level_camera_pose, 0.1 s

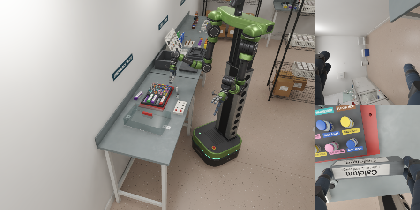R 131 1220 2041, 0 100 1, 36 -1 93, 125, tips 0 -72 146, 12 70 147, -12 70 147. L 398 1046 1315, -58 33 -74, 22 94 24, 126, tips 0 75 145, 12 -74 147, -12 -74 147. Base. Camera 1364, -1 61 79, 100 2 0
R533805760500600501536499593125t500500500i500500500m500500500 L599762579442533426522594524126t500500500i500500500m500500500 B500500500

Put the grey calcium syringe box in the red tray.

R523804745500600500535500594110t500509503i500494502m500493502
